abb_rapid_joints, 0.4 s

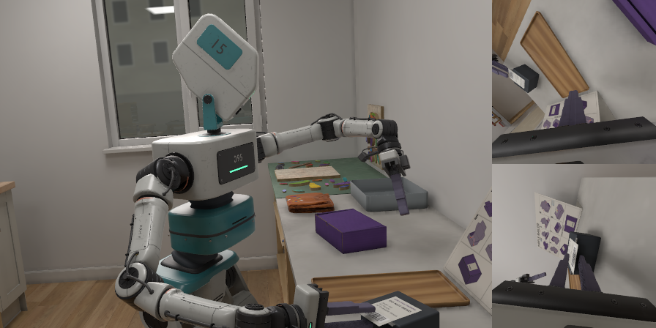R joints 27 46 -18 71 124 -59 -172, 606 -276 79, 55 81 -21, -12 -18 -98, 24. L joints 104 49 -99 89 107 -62 44, 583 178 175, 30 -42 -86, -3 89 -45, 0. Torso joints 308. Base. Camera 872 -1131 559, -52 84 -17, 86 51 -7
T_ROB_R: MoveAbsJ [26.6,45.8,-17.8,70.7,123.7,-59.0,-171.8], vmax, fine, tool0;
T_ROB_R: g_MoveTo 24.3;
T_ROB_L: MoveAbsJ [103.9,49.2,-98.6,89.5,107.4,-62.0,43.9], vmax, fine, tool0;
T_ROB_L: g_MoveTo 0.0;
Set_torso [308.2];
Set_base [0.0,0.0,0.0];

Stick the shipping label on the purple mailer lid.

T_ROB_R: MoveAbsJ [26.7,45.8,-17.9,70.6,123.7,-59.1,-171.9], vmax, fine, tool0;
T_ROB_R: g_MoveTo 0.3;
T_ROB_L: MoveAbsJ [103.9,49.1,-98.6,89.3,107.4,-62.0,43.8], vmax, fine, tool0;
